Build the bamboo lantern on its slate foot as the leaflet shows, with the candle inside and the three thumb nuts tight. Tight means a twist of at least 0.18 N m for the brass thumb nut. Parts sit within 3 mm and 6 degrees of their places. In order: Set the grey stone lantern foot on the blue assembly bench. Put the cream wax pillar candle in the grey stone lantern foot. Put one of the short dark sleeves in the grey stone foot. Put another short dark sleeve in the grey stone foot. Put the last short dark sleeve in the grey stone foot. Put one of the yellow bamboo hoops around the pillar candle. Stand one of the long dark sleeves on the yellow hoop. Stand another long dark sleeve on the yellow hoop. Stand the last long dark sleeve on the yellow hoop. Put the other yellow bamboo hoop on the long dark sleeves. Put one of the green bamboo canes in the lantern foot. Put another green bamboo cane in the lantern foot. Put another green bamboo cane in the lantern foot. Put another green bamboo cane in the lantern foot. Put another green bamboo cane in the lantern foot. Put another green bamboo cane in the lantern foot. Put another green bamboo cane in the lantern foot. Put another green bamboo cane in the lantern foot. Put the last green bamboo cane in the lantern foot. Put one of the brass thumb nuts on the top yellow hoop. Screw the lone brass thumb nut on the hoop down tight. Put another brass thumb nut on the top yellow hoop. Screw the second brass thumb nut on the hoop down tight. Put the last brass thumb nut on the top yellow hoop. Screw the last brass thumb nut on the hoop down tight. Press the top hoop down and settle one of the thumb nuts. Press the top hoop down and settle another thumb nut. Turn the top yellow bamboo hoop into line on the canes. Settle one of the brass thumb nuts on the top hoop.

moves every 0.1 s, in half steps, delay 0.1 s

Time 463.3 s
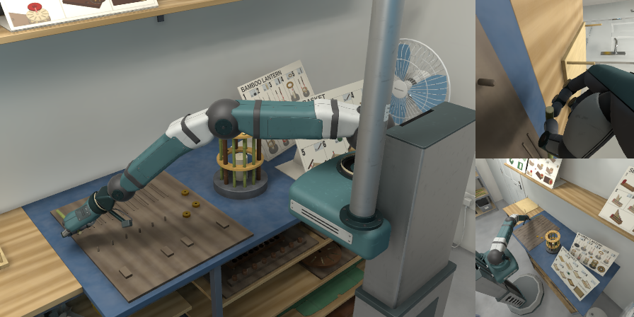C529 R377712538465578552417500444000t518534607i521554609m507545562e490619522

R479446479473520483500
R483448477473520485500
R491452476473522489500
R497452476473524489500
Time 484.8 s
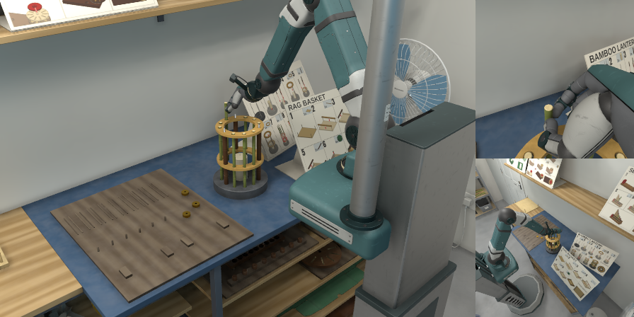C529 R486660631437577509511498599000t519534606i519554608m507545563e548552553

R500512500
R500510500
R500512500
R500512502
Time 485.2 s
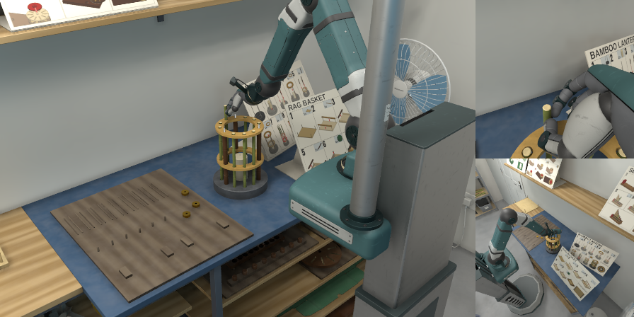C529 R486663631437577509511498599000t519534607i521553608m507545563e547554555

R500512502
R500510502
R500510502i500492495
R500510502t499508496
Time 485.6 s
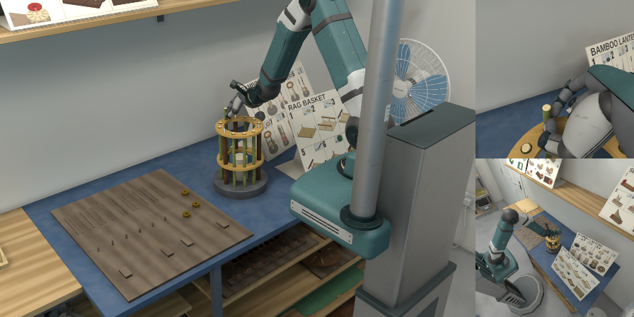C529 R486665631437577508511498599000t519534607i521553608m507545563e546555556

R500508500t500510495i501490493
R500504500t500508496i501493495
hold
hold
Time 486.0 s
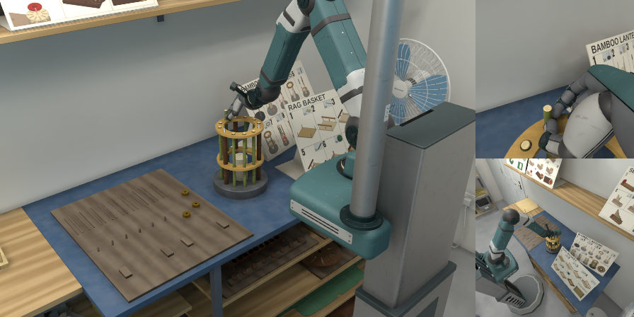C529 R486667631437577509511498599000t518534607i519553607m507545563e546555557

Rt500506497i501495496
Rt500502499i500498499
Rt500499500i500501500
Rt500496500i499503500
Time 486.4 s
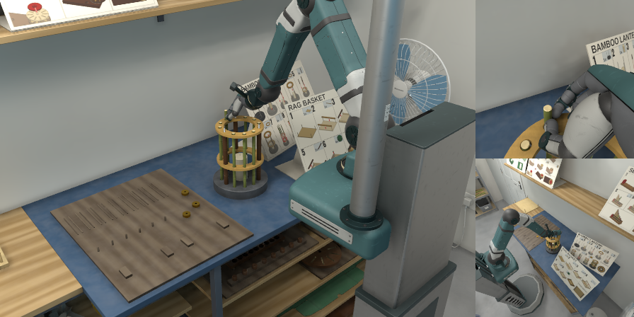C529 R486667631437577509511498599000t517534607i519553607m507545563e546556557

Rt500494500i499506500
Rt500494501i499510500m500498503
Rt500499500m500499506
hold
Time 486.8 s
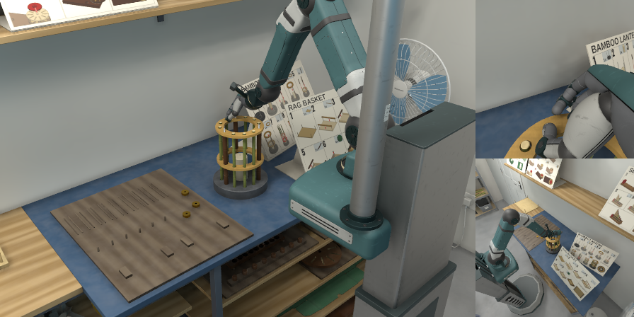C529 R486667631437577509511498599009t517528607i518561607m507544564e546556557

Rm500500506
Rm500500506
hold
hold
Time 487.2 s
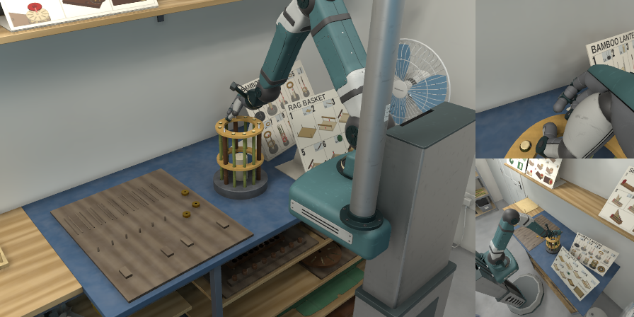C529 R486666631437577509511498599009t517530607i518564607m507543572e546555557

Rm499500503
R500498500
R498482500
R496464498500498498500
R494452494504490490500m500500499
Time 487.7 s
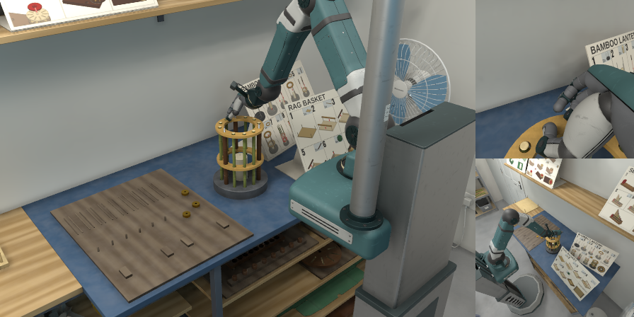C529 R486665631437577508511498599009t517530607i518564607m506543575e546555556

R491454488505484482500
R487462487505478476500
R485470487505476474500
R485472487507474474500
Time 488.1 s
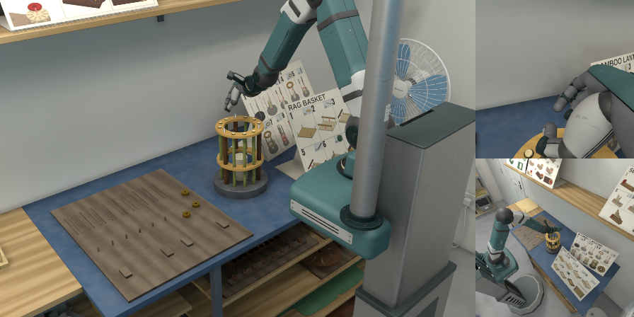C529 R485656629446584505500494600009t517530607i518564607m506543574e550550550

R485474485507472474500
R485476487507476478500
R487482487505478482500
R492486490503484486500
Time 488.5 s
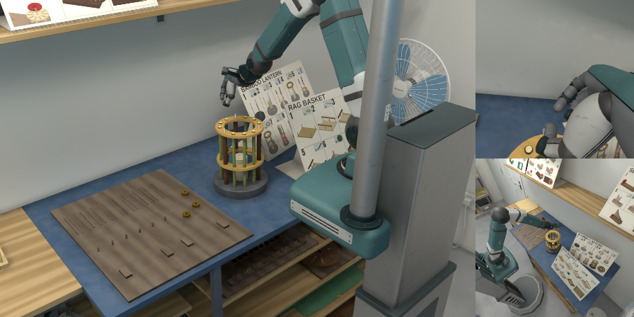C529 R483651626461592500480491597009t517530607i518564607m506543574e551548546

R494490494502490490500
R496494496
R498498498500498498500
hold
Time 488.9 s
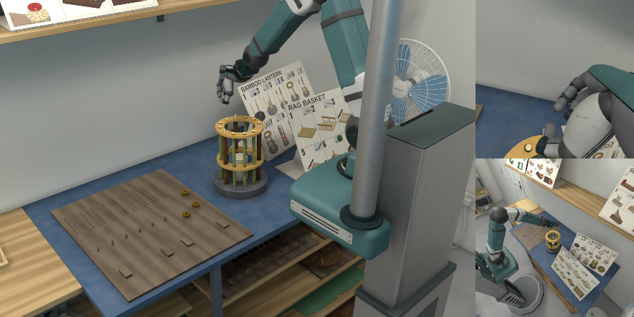C529 R482649624469595499471491595009t517530607i518564607m506543574e551547544

hold
Ri500500501
Rt501497504i499504506
Rt500486513i497517515
Rt500474517i497531516
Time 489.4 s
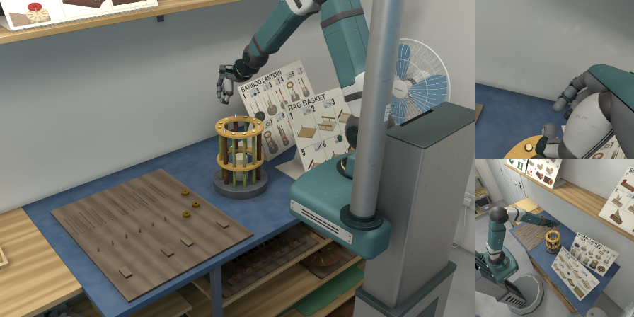C529 R482649624469595499470492595012t518528609i517567612m506543574e551547544

Rt500465512i499535508
Rt498472504i500523501
Rt498483499i501511498
hold
